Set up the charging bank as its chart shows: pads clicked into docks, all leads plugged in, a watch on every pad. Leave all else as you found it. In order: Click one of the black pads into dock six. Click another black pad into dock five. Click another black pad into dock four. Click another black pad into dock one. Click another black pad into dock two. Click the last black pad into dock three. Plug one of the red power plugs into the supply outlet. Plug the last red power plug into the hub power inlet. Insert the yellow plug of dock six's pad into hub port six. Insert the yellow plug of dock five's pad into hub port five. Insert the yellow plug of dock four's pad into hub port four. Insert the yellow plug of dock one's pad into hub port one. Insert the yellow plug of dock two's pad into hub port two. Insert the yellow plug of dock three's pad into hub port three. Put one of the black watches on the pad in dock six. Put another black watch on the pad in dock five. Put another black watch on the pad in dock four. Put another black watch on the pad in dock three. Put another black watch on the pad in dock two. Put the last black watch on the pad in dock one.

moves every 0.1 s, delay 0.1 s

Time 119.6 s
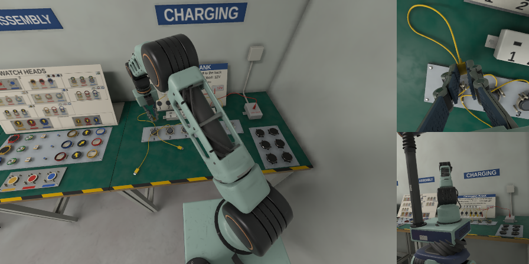C553 R441647383499600501584500554014e487537319

R511499452499503499500
R511503453499504499500
R511508454499504500500
R511510455499503500500
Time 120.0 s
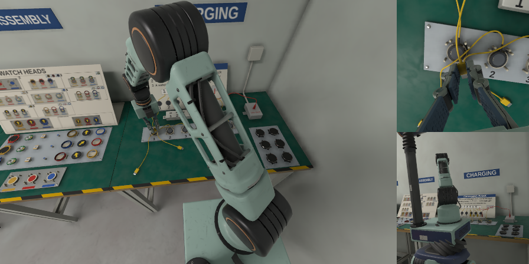C553 R446646362500600501587499549014e490524307

R510513457499503500500
R509514462499503500500
R507516473
R503515486
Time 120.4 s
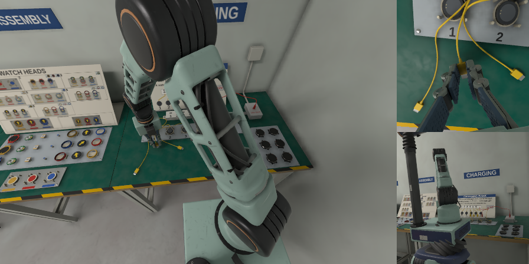C553 R450652343500600501589500545014e492518299

R501512494499501499500
R500507498
R500504500
R500504500500499500513
